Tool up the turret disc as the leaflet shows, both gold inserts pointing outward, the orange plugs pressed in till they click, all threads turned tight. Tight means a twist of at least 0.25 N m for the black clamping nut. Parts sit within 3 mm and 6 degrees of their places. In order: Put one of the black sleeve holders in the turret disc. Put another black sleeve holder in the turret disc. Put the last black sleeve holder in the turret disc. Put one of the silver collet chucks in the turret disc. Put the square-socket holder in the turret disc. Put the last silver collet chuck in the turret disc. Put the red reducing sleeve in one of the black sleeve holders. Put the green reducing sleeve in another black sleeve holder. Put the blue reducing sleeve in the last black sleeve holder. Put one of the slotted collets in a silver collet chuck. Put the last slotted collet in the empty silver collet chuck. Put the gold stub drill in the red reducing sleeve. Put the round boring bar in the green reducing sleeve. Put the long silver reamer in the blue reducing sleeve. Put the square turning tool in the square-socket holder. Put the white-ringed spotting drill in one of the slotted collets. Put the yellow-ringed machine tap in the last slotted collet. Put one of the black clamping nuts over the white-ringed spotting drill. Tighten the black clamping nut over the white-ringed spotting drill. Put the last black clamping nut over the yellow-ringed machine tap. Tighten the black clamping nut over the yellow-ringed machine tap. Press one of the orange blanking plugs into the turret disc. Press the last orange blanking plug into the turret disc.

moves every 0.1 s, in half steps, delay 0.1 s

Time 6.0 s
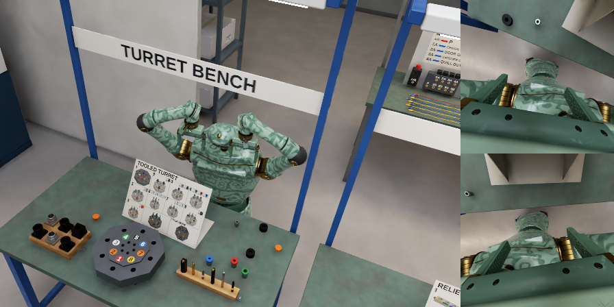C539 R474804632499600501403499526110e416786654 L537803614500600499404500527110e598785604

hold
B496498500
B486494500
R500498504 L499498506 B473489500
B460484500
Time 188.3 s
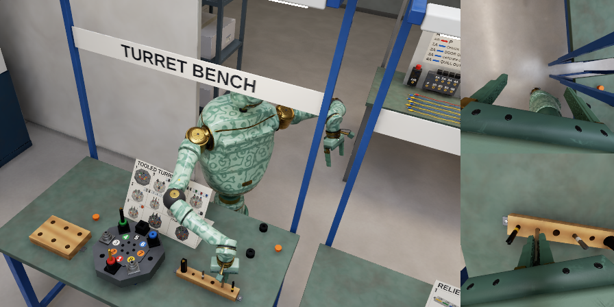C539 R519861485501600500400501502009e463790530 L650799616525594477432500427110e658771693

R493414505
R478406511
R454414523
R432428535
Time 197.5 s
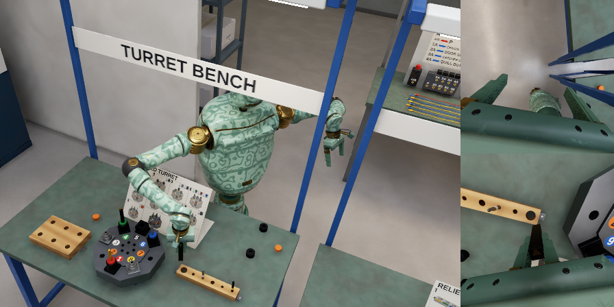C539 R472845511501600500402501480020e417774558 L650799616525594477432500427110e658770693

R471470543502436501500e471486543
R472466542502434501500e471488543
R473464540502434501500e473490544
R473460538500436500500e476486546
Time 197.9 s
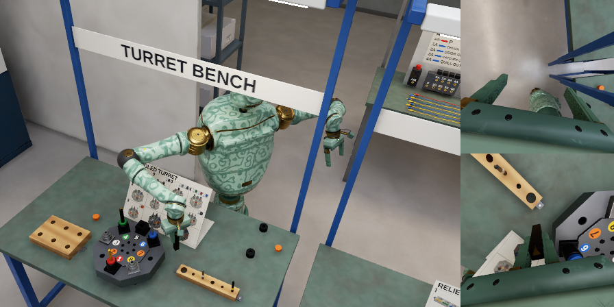C539 R466839520500600500422500438020e411771567 L650799616525594477432500427110e658771693

R473460538500436500500e479490545
R474458536500434500500
R474456534502434501500
R470458532501436503500
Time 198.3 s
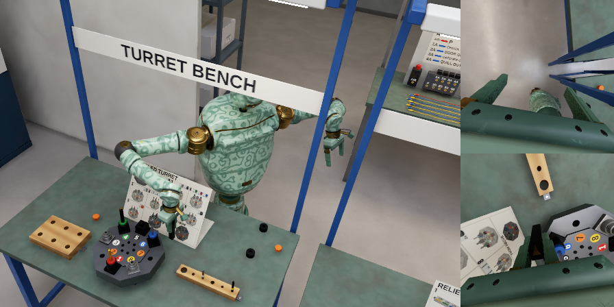C539 R460831528501600500459500409020e407768577 L650799616525594477432500427110e658771693

R466462532499436502500
R458468530500434500500e484504557
R453472525502434501500
R450480523502436501500
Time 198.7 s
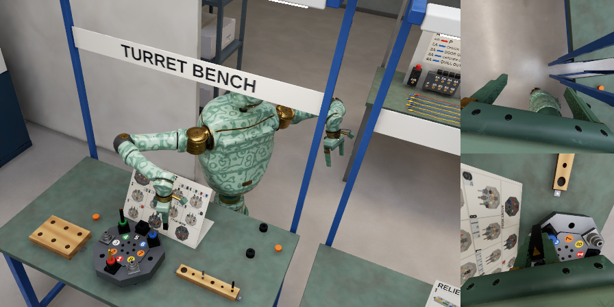C539 R452824534500600499505499400020e404768589 L650799616525594477432500427110e658771693

R447486520502436501500
R445492519500436500500e493518553
R443494518500436500500e496526547
R443498518500436500500e497528548
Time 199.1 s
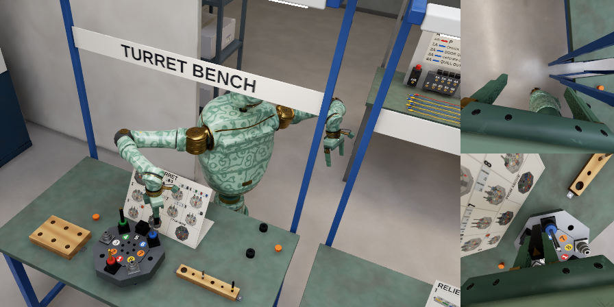C539 R441822537501600499549499413020e402772600 L650799616525594477432500427110e658770693

R443504515502434501500e499530540
R445510514502434501500
R451516513500438500500
R463528510499448502500
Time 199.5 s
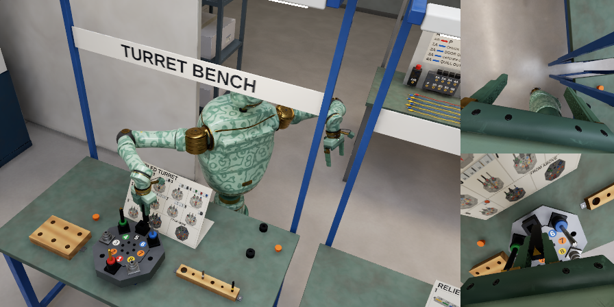C539 R429825540501600500583499444020e403778608 L650799616525594477432500427110e658771693

R479534505499462502500e506540514
R495524502500478500500
hold
hold
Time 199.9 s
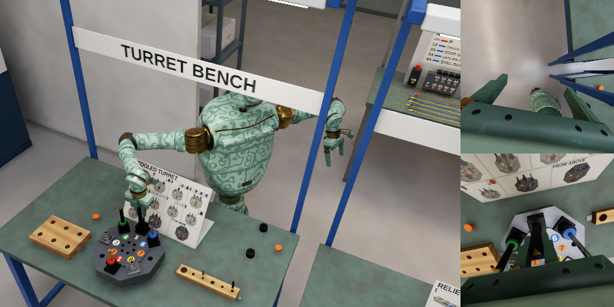C539 R427830541501600500592499460020e403784610 L650799616525594477432500427110e658771693

hold
hold
R497500501
R497504501500498500500
R497508501
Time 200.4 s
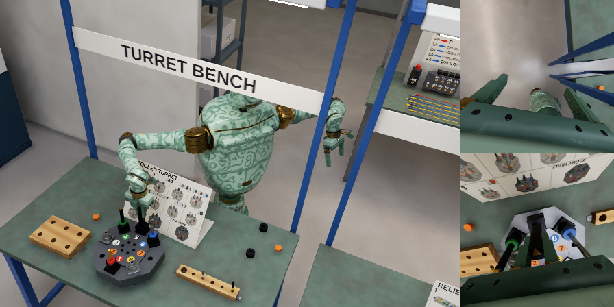C539 R427830541501600500592499460020e404784610 L650799616525594477432500427110e658771693

R500512500
R500516500
R500518500
R500522500
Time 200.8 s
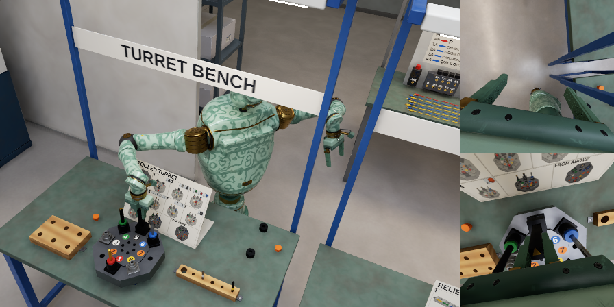C539 R426833541501600500592499461020e404786610 L650799616525594477432500427110e658771693

R500526500
R500526500e504520500
R500518500
R499508502
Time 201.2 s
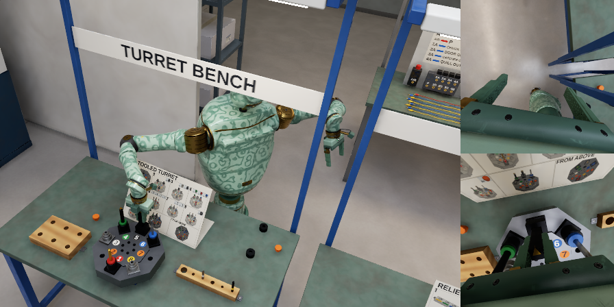C539 R426839541501600500592499461020e405789610 L650799616525594477432500427110e658771693

hold
hold
R500498500
hold
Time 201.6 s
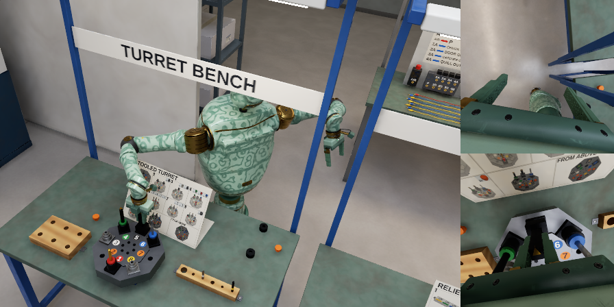C539 R426839541501600499592499461020e405789611 L650799616525594477432500427110e658771693

hold
hold
R500500500500500500514
hold
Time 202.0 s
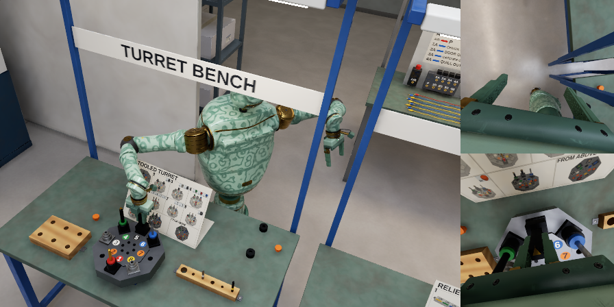C539 R426839541501600500592499461034e405789610 L650799616525594477432500427110e658771693

R500502500
hold
hold
hold
R500468500
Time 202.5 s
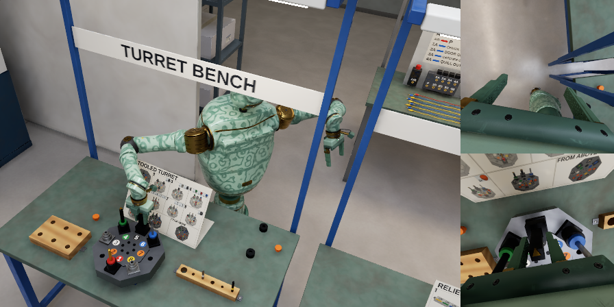C539 R426840541501600500592499461034e405789610 L650799616525594477432500427110e658771693

R500436500500502500500
R503410499500512500500e489448490
R511402492500524500500e493440478
R536418469500538500500e494436452
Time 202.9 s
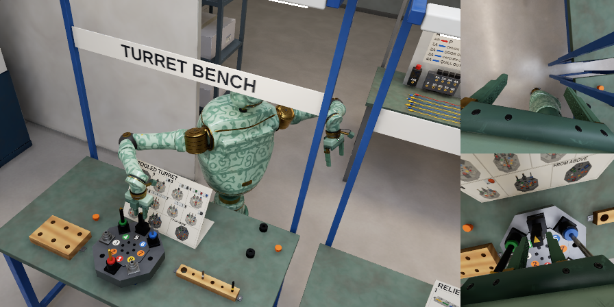C539 R427826541501600499590499456034e403779609 L650799616525594477432500427110e658771693

R566446446500550500500e499444416
R584472433500556500500e508456398
R591486428500558500500e515470388
R591504428501558498500
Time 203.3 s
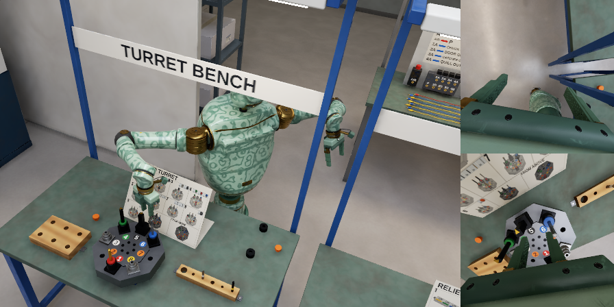C539 R440816530500600500569500427034e404770589 L650799616525594477432500427110e658771693

R588510426498556499500
R584528429498556499500
R582536428498556499500
R580546433498558499500
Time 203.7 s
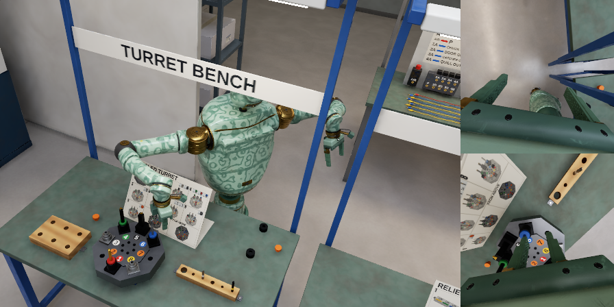C539 R459820515500600500534500406034e412770567 L650799616525594477432500427110e658770693

R581552439498558499500
R584558447497556501500
R587560455497556501500
R586560459498556499500
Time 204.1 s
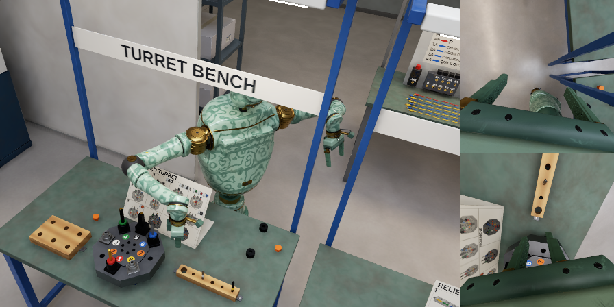C539 R476831503500600501494501400034e424775550 L650799616525594477432500427110e658770693

R585564463498556499500
R578566466497554501500
R566566473497548501500
R543560482498536499500
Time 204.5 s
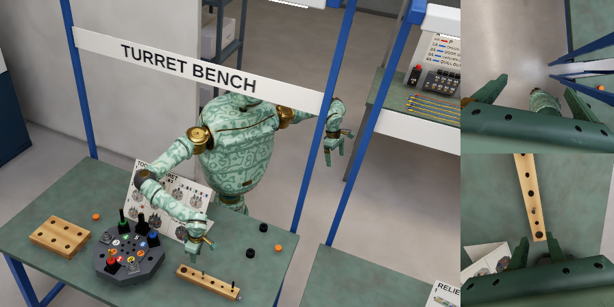C539 R493844495499600501456501410034e438781539 L650799616525594477432500427110e658770693

R521552490496526498500
R505530496
R500512500498504499500
hold
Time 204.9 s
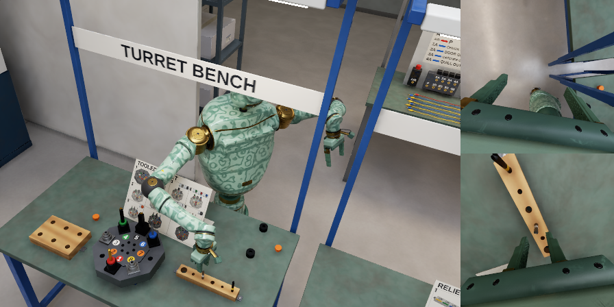C539 R498853493500600500442500418034e441784538 L650799616525594477432500427110e658770693

hold
R501520503500500500494
R502540505
R502556505501498498500
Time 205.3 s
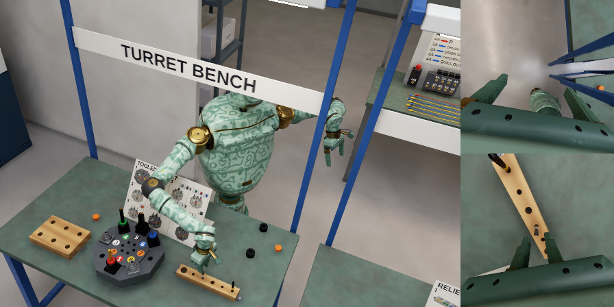C539 R498857494500600500442500419028e442786537 L650799616525594477432500427110e658770693

R502556501499498497500
R500550500e508514497
R499536502
R500518500
